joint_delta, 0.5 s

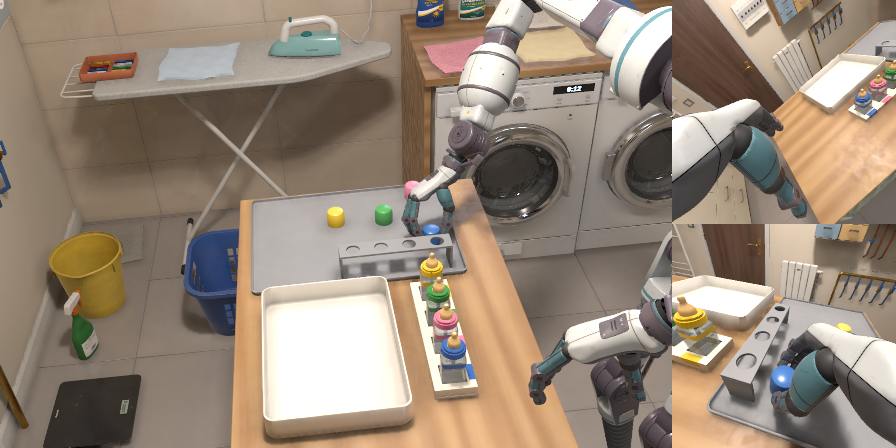R joints 35 96 -71 125 2 -22 120, 439 -437 50, 13 40 -91, 95 -32 -1, 40, tips 22 27 153, 34 88 154, 8 88 154. L joints 58 72 -34 117 80 -73 8, 600 353 352, 1 0 -100, -87 50 0, 119, tips 21 14 152, 30 -130 154, 6 -130 154. Torso joints 556. Base. Camera 1194 942 1268, -27 -75 -60, -92 38 -6

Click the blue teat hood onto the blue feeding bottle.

R450542655569750472297485t502528493i499487497m500486496 L501498499499499498500500 B500500500
